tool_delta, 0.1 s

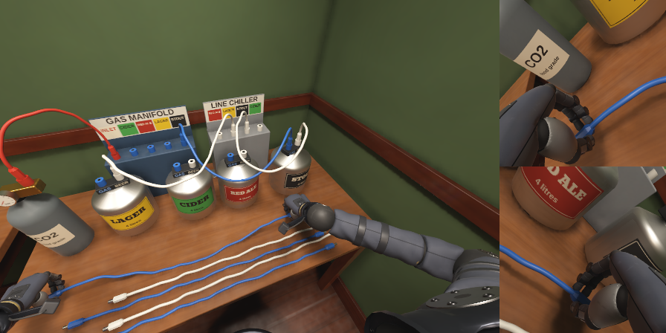R 159 624 407, 9 98 18, -35 -14 93, 12, tips 15 33 124, 24 61 125, 6 60 125, -10 42 56, -22 42 51. L -560 635 149, -15 99 7, 38 13 -91, 12, tips 14 -33 124, 24 -60 125, 6 -60 125, -10 -42 56, -22 -42 51. Base. Camera 683, 0 68 74, 100 0 0

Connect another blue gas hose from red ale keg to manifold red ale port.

R502502477489501510488t501517495i498491497m500492496r500501500l501499500 L504494473502510485488t501485495i499507497m500507497r499500500l501501501 B500500500
